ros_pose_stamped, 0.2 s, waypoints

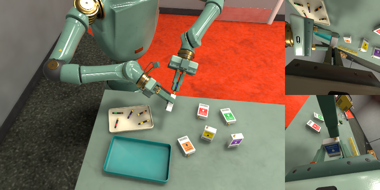R 585 -172 118, 86 36 -37, 49 -38 78, 44. L 572 -140 159, 39 -71 -59, 77 60 -22, 7. Camera 942 -617 791, -51 42 -75, 63 78 1
right_pose: {position: {x: 0.5846, y: -0.1723, z: 0.1178}, orientation: {x: 0.634, y: 0.532, z: 0.536, w: 0.169}}
right_gripper: {position: 0.0443}
left_pose: {position: {x: 0.5715, y: -0.1395, z: 0.1594}, orientation: {x: 0.345, y: 0.823, z: -0.281, w: 0.354}}
left_gripper: {position: 0.0067}

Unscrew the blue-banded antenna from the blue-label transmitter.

right_pose: {position: {x: 0.5847, y: -0.1728, z: 0.1172}, orientation: {x: 0.634, y: 0.531, z: 0.536, w: 0.170}}
right_gripper: {position: 0.0343}
left_pose: {position: {x: 0.5716, y: -0.1404, z: 0.1596}, orientation: {x: 0.131, y: 0.882, z: -0.359, w: 0.276}}
left_gripper: {position: 0.0003}
